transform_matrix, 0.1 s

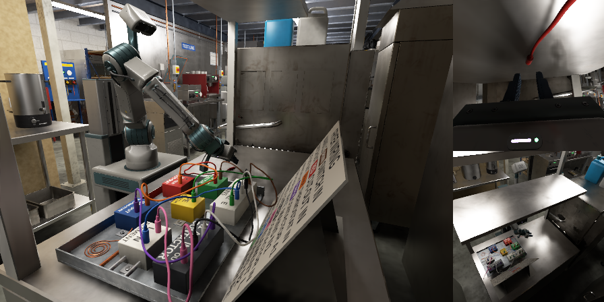R 501 38 45, 17 80 -58, -98 20 -1, 28. Base. Camera 865 -839 356, -39 88 -28, 91 41 1
matrix: -0.111 -0.979 0.171 0.501 -0.569 0.204 0.797 0.038 -0.815 -0.009 -0.580 0.045; gripper: 0.028
base: 0.000 0.000 0.000

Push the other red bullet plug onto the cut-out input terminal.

matrix: -0.146 -0.965 0.219 0.500 -0.561 0.263 0.785 0.039 -0.815 -0.008 -0.580 0.039; gripper: 0.022
